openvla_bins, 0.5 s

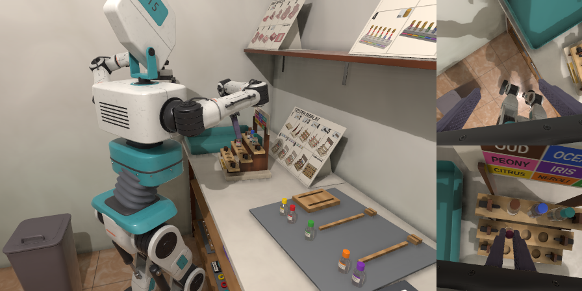R 103 -52 1382, 26 89 38, 14 36 -92, 17. L -291 -217 1383, 1 93 36, 99 4 -14, 128. Base. Camera 1407, -1 -93 -36

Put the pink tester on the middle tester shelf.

128 129 128 128 128 128 1 128 128 128 128 128 128 255 128 128 128
